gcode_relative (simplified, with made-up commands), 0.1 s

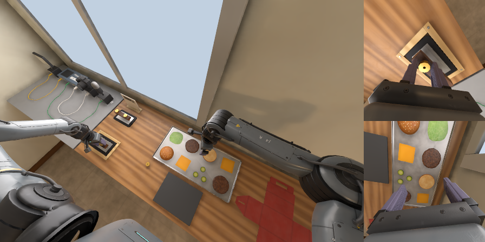R 459 25 249, 3 7 -100, 94 34 5, 94. L 189 657 88, 0 0 -100, -58 81 0, 36. Base. Camera 217 31 908, 42 23 -88, 47 -88 0

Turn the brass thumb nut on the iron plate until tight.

T2 G91 G1 X-0.3 Y0.0 Z0.1 A0.0 B0.0 C9.8 S0.1
